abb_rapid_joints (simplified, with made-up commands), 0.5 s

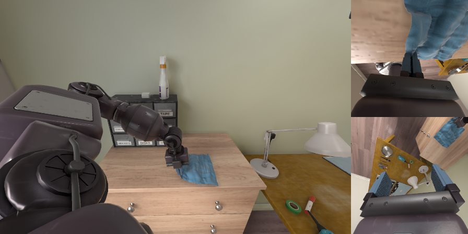R joints 135 44 -82 81 -45 103 -109, 459 14 566, 0 0 -100, 0 100 0, 94. L joints 51 93 -74 127 -101 54 94, 426 373 50, 12 -12 -99, 70 -70 17, 2. Torso joints 297. Camera 129 69 497, 61 69 -40, 75 -66 0
T_ROB_R: MoveAbsJ [134.5,43.6,-81.6,81.2,-45.5,103.4,-108.8], v10, fine, tool0;
T_ROB_R: g_MoveTo 94.0;
T_ROB_L: MoveAbsJ [51.3,93.2,-73.6,126.5,-100.9,54.3,93.6], v10, fine, tool0;
T_ROB_L: g_MoveTo 2.1;
Set_torso [297.4];

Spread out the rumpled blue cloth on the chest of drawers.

T_ROB_L: MoveAbsJ [44.9,96.1,-74.7,126.6,-104.6,39.7,91.6], v60, fine, tool0;
T_ROB_L: g_MoveTo 0.3;
